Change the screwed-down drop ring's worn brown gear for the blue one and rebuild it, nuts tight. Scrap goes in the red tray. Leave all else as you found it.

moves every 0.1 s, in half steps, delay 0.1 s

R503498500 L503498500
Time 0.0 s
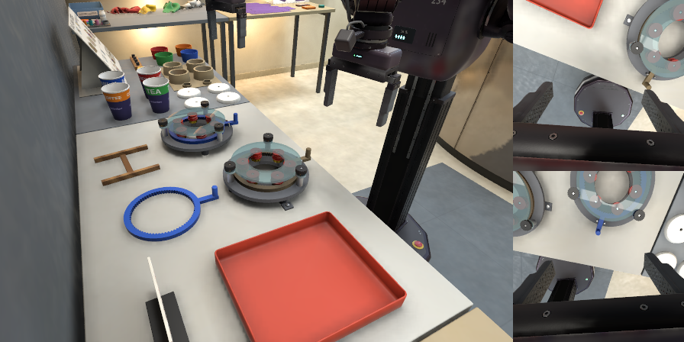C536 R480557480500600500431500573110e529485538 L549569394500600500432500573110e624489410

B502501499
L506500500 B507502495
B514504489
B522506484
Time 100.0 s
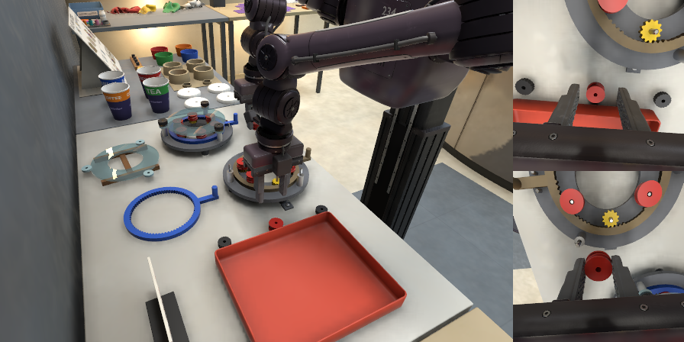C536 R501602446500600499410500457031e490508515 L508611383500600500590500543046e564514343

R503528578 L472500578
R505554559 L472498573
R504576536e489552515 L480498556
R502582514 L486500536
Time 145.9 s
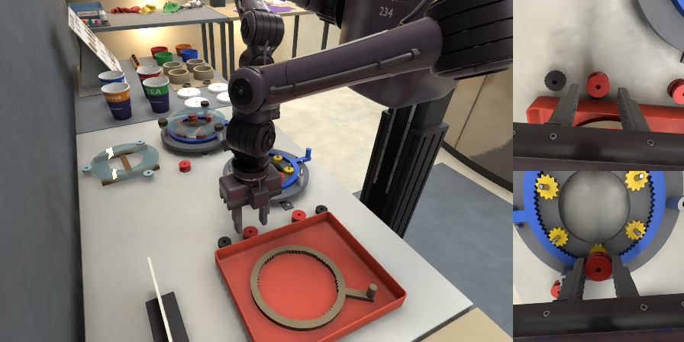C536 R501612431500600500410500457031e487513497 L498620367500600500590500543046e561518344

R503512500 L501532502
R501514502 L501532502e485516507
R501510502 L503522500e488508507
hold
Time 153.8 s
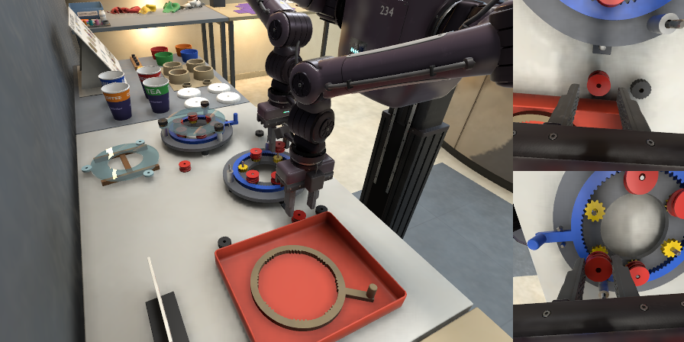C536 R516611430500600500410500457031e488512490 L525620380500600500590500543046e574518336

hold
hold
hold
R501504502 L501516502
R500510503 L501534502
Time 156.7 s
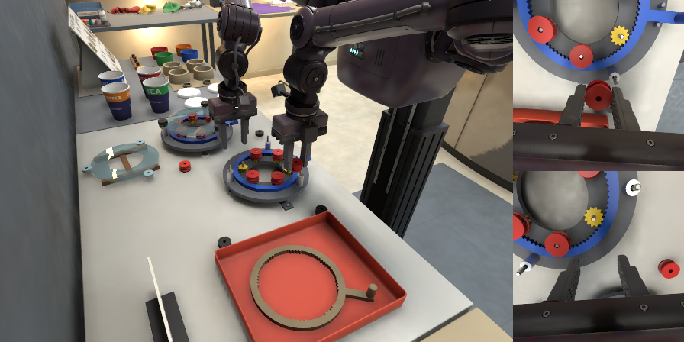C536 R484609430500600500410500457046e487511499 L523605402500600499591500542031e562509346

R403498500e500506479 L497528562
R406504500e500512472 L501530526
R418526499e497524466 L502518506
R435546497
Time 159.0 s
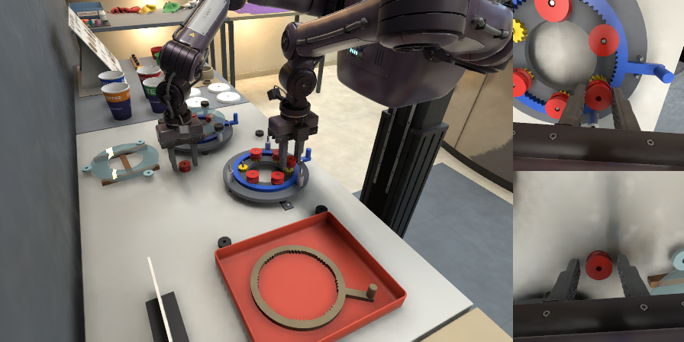C536 R452627430500600500410500457046e486523488 L522614416500600500590500543031e550514356

hold
L503512500
R503498500500500500470 L503522500500500500515
L503516500
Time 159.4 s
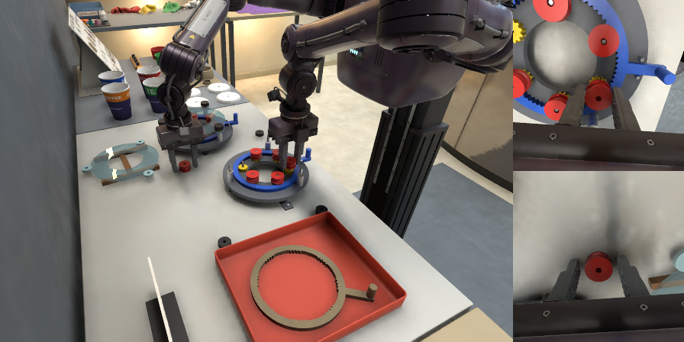C536 R452628430500600500410500457046e485524488 L523616416500600500590500543031e550515356

hold
hold
hold
hold
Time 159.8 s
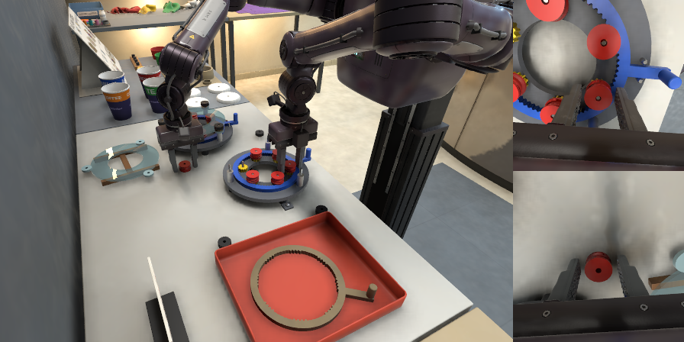C536 R452628430500600500410500457037e485524488 L523618416500600500590500543046e549516356

hold
hold
R501494502 L503494500
R503474500 L503464500
R504450502 L498440494
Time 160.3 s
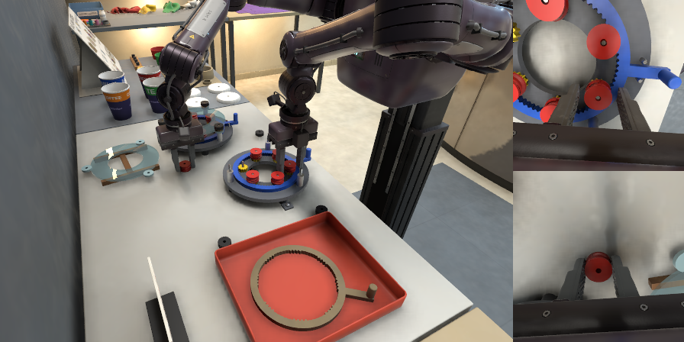C536 R452627430500600500410500457031e485524488 L523618416500600500590500543046e550516356

R508424501 L478456464
R516412497e509452505 L455484431500500500497e529488476
R538422489e511454504 L444498414e526492475
R562442484e509466505 L442500410
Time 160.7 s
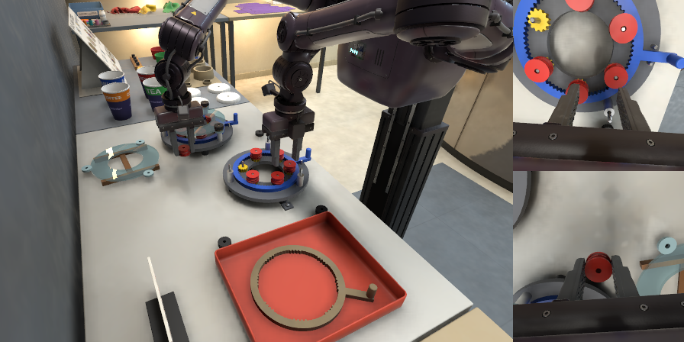C536 R454612429499600499410499457031e487515492 L517609409500600500590500543046e555511352

R580468480e506482500 L442500413
R591490478e503494495 L445498416
R596498477e503500487 L444498414
R594502478e501502483 L444498414
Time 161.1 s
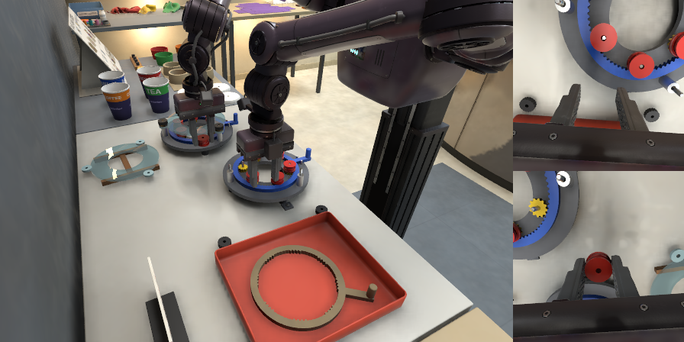C536 R470605425499600500410499457031e488509493 L504609389500600500590500543043e559511348

R591510478 L442498416
R584522479 L445504419
R555530488 L451526426
R525528495 L461548441
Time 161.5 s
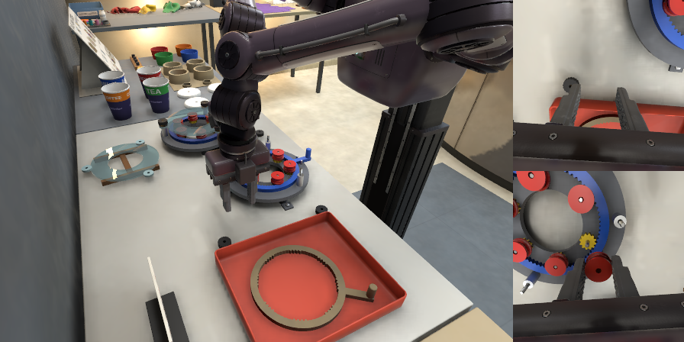C536 R490607420499600500410499457031e488511489 L491609369500600500590500543043e557512349

R506518500 L476548468
L492536491
R503498503 L501518502
hold
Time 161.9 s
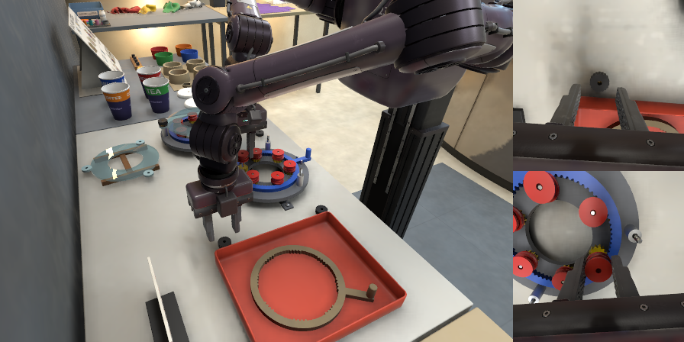C536 R492612419500600500410500457031e488513487 L484619361500600500590500543043e553519351

hold
hold
hold
hold
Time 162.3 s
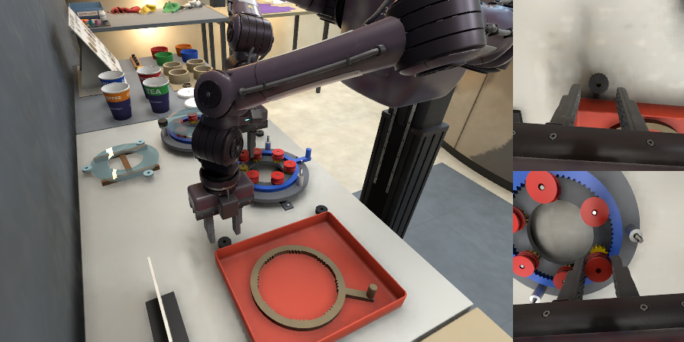C536 R493611419500600500410500457031e488513487 L485620361500600500590500543043e553519351

L503498503
R501498504 L504498505
L503498503
hold
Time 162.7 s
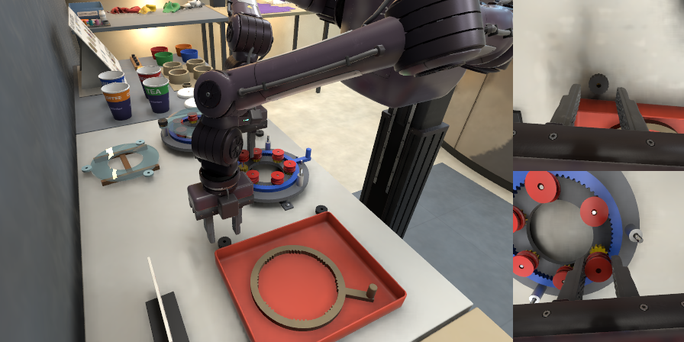C536 R492611419500600500410500457031e488513487 L485620361500600500590500543043e553519351

hold
hold
R503504500
R503510500
R503514500
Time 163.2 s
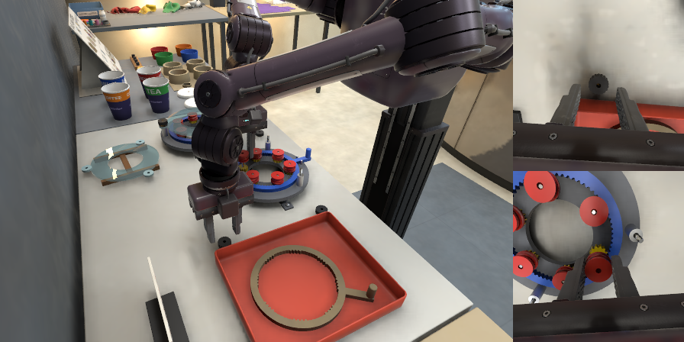C536 R493612419500600500410500457031e488514487 L485620361500600500590500543043e553519351

R501512502
R501506502
hold
hold
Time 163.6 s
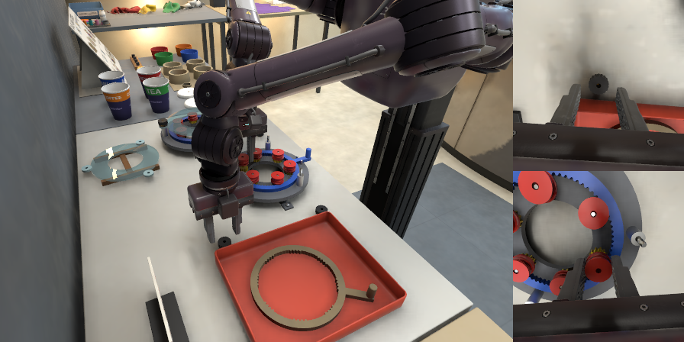C536 R492614419500600500410500457031e488515487 L485620361500600500590500543043e553519351

R501512502
R501522502500500500515
R501516502
hold
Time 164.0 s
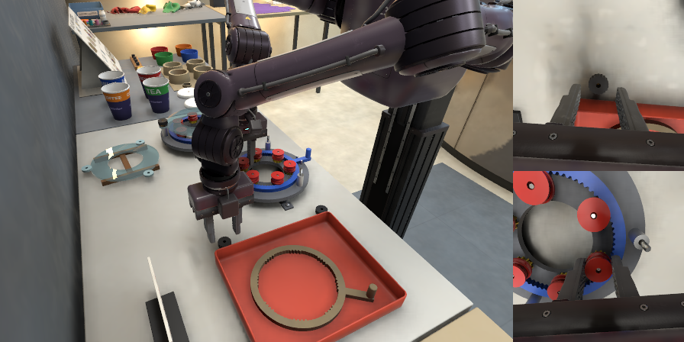C536 R493618419500600500410500457031e487517486 L485620361500600500590500543043e553519351

hold
hold
hold
R503492503
R503464503e505478503
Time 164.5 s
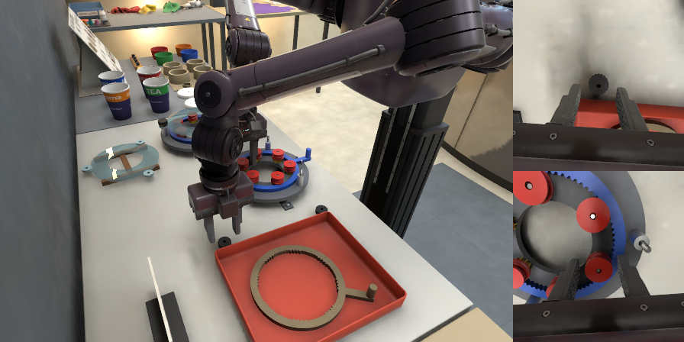C536 R492618419500600500410500457046e487517486 L485620361500600500590500543043e553519351

R495438504500500500503e507464512
R466438513500502500500e504470523
R434456524500502500506e501482526
R414478531e499490524
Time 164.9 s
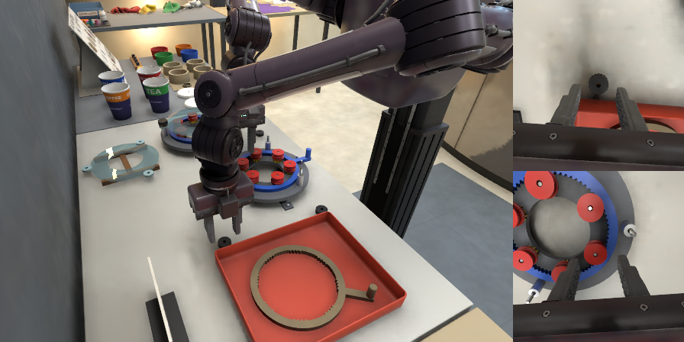C536 R489607420500600500409500458049e488511489 L485620361500600500590500543043e553519351

R405494533500502500503e497500518
R405498533e496504511
R406500534500502500500e497506503
R406498534
